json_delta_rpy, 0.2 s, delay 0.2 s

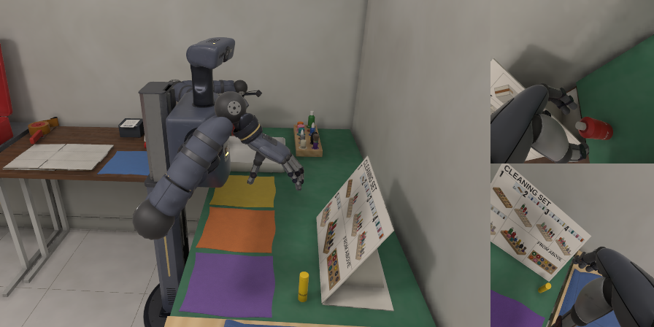R 299 -419 356, 0 0 -100, 100 0 0, 96, tips 15 -12 123, 21 106 124, 4 106 125, -13 107 122, -28 104 102. L 83 668 117, -13 -4 -99, 25 -97 0, 56, tips 15 -11 125, 24 -82 125, 6 -82 125, -10 -40 66, -21 -39 60. Base. Camera 299 -1293 842, -7 89 -45, 100 8 -1

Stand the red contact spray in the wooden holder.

{"left": {"position": {"x": 0.3, "y": 0.9, "z": -12.7}, "grip": 0.58}}
